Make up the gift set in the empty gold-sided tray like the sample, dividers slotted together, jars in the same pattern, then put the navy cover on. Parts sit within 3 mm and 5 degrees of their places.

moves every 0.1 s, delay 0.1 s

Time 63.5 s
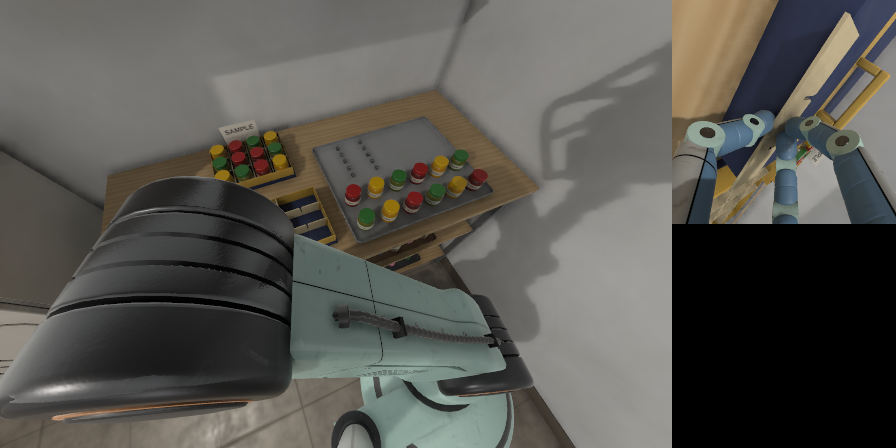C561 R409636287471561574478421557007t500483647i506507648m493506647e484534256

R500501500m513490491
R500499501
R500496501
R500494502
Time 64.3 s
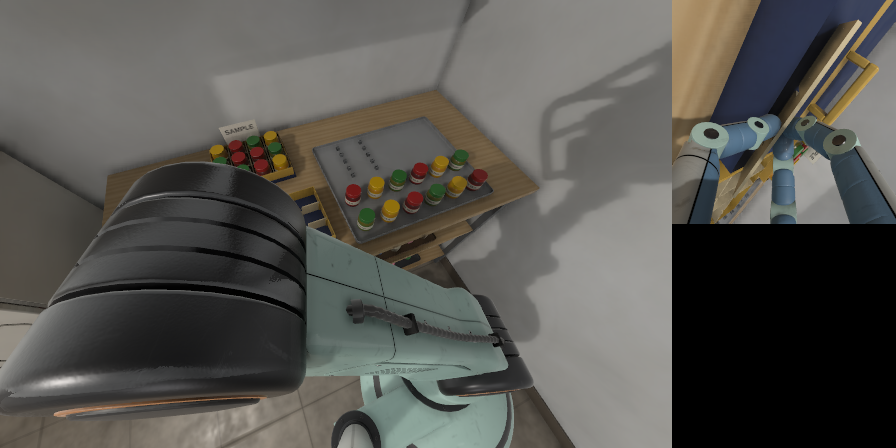C561 R409632288471562573478421557000t500488645i504503647m493503646e486531257

R500474500
R500469500
R500472501497500499500
R499484502490500496500
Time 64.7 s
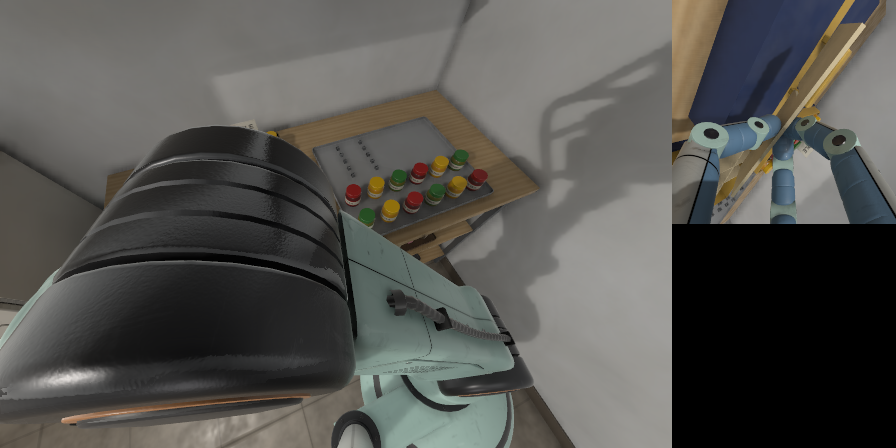C561 R409623288471562573477421558000t500489645i504503647m493503646e492526257

R499492502486500494500
R499494502484500493500
R499494502484500493500
R499494503484500493500
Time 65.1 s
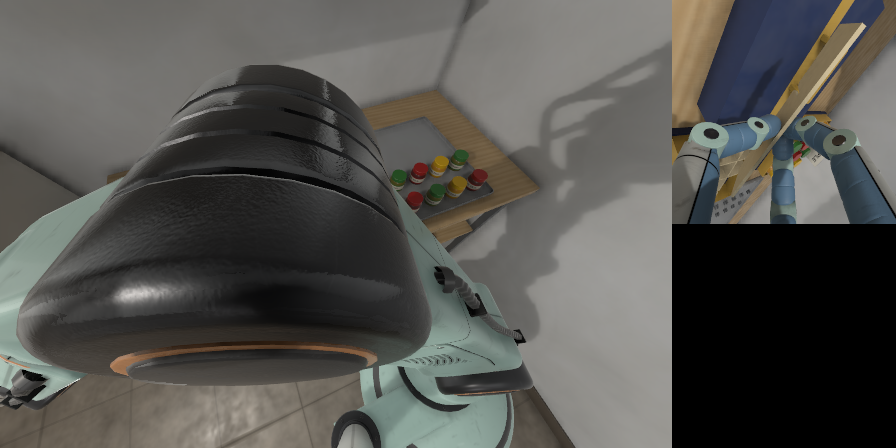C561 R409617289475574563473432569000t500489645i504503647m493503646e497523261

R499494502484500493500
R499494502484500494500
R499495503484500494500
R499495503484500493500
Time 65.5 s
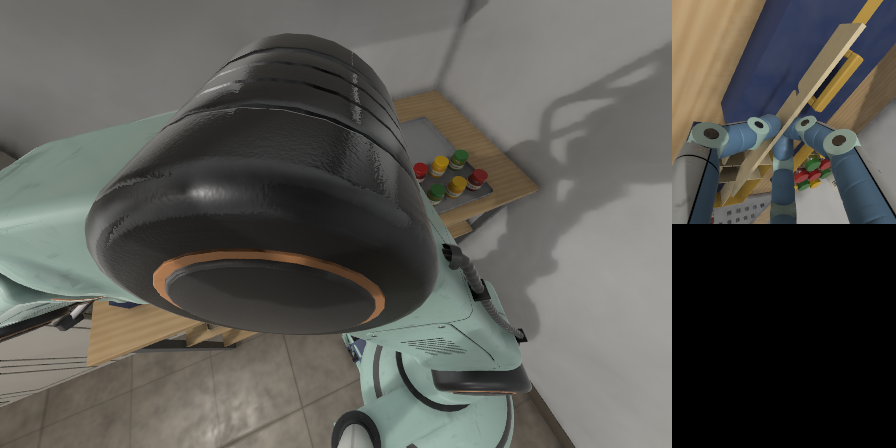C561 R409614289484590540467456584000t500489645i504503647m493503646e498522265

R499495502484500493500
R499495502484500493500
R499495503484501493500
R499496503484501493500
